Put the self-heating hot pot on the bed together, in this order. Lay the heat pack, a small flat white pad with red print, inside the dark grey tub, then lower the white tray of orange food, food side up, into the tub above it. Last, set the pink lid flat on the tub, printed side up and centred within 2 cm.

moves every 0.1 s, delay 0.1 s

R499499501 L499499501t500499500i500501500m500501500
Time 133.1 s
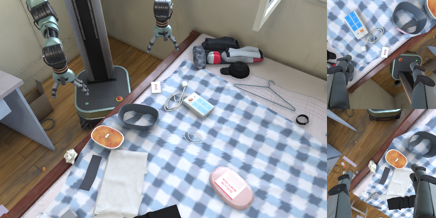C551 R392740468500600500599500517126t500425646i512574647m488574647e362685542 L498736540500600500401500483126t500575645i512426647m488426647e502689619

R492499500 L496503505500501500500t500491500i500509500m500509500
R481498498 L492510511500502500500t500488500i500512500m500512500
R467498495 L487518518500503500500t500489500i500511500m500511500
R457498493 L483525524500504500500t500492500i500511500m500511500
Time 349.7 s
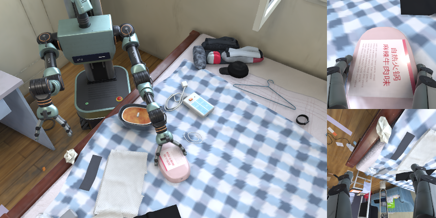C551 R371770432508587451599500517126t500425646i512574647m488574647e350773517 L508825430532569435408507462126t500585640i512429645m488422644e467795543

Lt500486507i500509504m500507503
Lt500480508i500513504m500512504
Lm500510503
Lt500478509i500514503m500511505
Lt500477509i500515502m500513505
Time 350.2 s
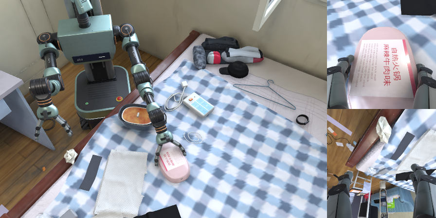C551 R371770432508587451599500517126t500425646i512574647m488574647e350773517 L508825430532569435408507462126t500584640i512432647m488424645e467795543

Lt500477509i500515502m500513505
hold
L502506503
L502505503t500476509i500514501m500512504
hold
L502504503
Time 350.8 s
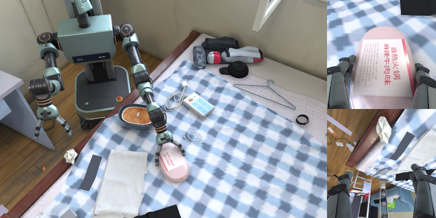C551 R371770432508587451599500517126t500425646i512574647m488574647e350773517 L508824430531570435408507462126t500581642i512437647m488429647e467795543

hold
L502504503
L502503503i500513501m500509502
hold
L502502503
L501502502
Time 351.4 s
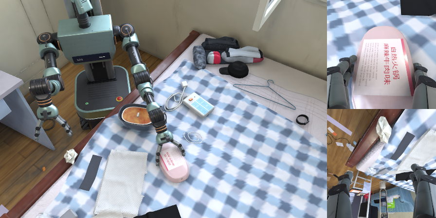C551 R371770432508587451599500517126t500425646i512574647m488574647e350773517 L508824430532570436408507462126t500579644i512438646m488431648e467795543

L501501502t500479507i500514502m500508502
hold
L501501502
L501500502
L501499502
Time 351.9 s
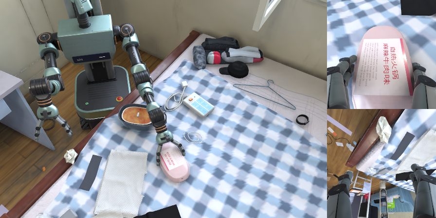C551 R371770432508587451599500517126t500425646i512574647m488574647e350773517 L508824430532570436408508462125t500577645i512438646m488431648e467795543

L500498502i500516502
L500498502
hold
hold
Lt500484505i500517502
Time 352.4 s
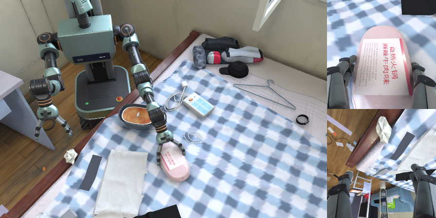C551 R371770432508587451599500517126t500425646i512574647m488574647e350773517 L508824430533570437408509462123t500575645i512438646m488431648e467794543

hold
L500500501
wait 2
R499498501 L500499501
R499495501e500495500 L500495501e499493499
R500490501e500490500 L500490501t500485505i500518503e499487499
R500484501e500485500 L499483501e499482499
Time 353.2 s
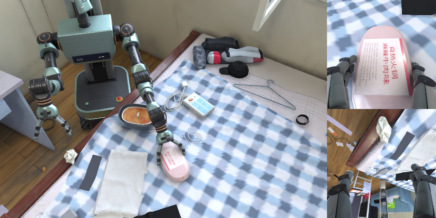C551 R371769432508587451599500517126t500425646i512574647m488574647e350773517 L508823430533570437408509462123t500575645i512438646m488431648e467794543

R500480501e500480500 L499478501e499479499
R499476501e499476499 L499474501e500476498
R499472501e499473499 L500471501e500474498
R499472501e499473499 L500472501e500474498
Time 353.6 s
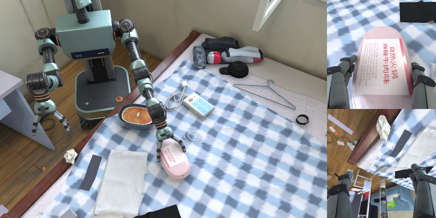C551 R371761432508587451599500517126t500425646i512574647m488574647e350765517 L508814430533570437408509462123t500575645i512439647m488431648e467786543

R499476501e500476500 L500475501t500486504e500476499
R499479501e500479500 L499478501e500478499
R500480501e500480500 L499479501e500478499
R500478501e500479500 L499478501e500477499
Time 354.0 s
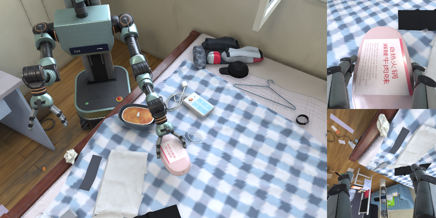C551 R371751432508587451599500517126t500425646i512574647m488574647e350755517 L508804430533570437408509462123t500575645i512439647m488432648e467777542

R500479501e500479500 L499478501e500477499
R499479501e500479500 L499479501e500478499
R499480501e500480500 L500480502e500479499
R499478501e500478500 L500478502e500477499
